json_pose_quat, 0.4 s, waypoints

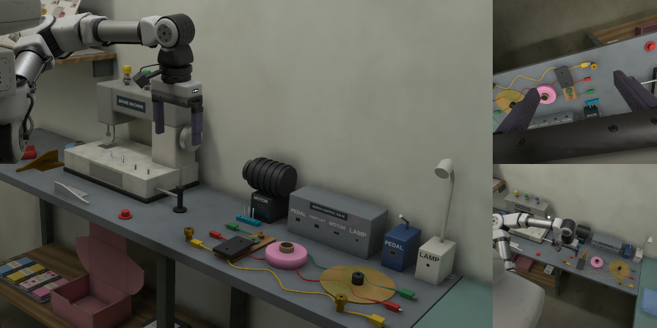R 594 -127 315, 5 0 -100, -1 100 0, 104. Base. Camera -312 -1093 708, 72 61 -33, 66 -75 5
{"arm": {"position": [0.594, -0.127, 0.315], "rotation": [0.026, -0.007, 1.000, -0.001], "gripper": 0.104}, "base": [0.000, 0.000, 0.000]}

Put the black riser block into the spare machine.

{"arm": {"position": [0.642, -0.164, 0.215], "rotation": [0.069, -0.021, 0.997, -0.001], "gripper": 0.077}}
